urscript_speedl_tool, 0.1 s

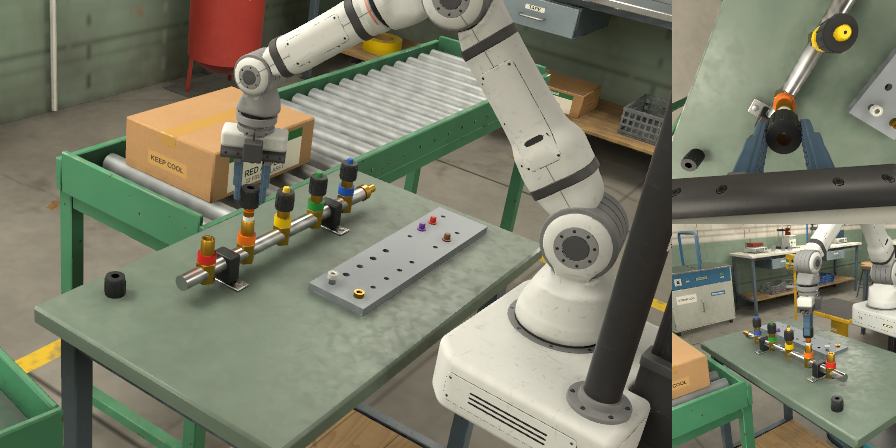R -65 708 1489, 0 100 0, 100 0 -1, 33. Base. Camera 866, 6 45 89, 99 -12 0

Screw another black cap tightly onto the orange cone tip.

speedl(in_tool([0.003, 0.000, 0.024, 0.00, 0.00, 0.00]), a=5)
rq_move(208)
set_base([0.000, 0.000, 0.00])
